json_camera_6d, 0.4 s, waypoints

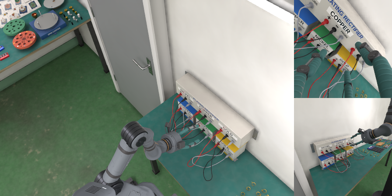R 249 186 1686, 75 -22 62, 26 -77 -58, 80. Base. Camera 2564, -14 -58 -80
{"arm": {"position": [0.249, 0.186, 1.686], "rotation": [-0.606, -0.598, 0.526, 0.259, -0.772, -0.580], "gripper": 0.080}, "base": [0.000, 0.000, 0.000]}

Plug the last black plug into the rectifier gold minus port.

{"arm": {"position": [0.209, 0.187, 1.674], "rotation": [-0.604, -0.599, 0.526, 0.260, -0.772, -0.580], "gripper": 0.128}, "base": [0.000, 0.000, -0.001]}
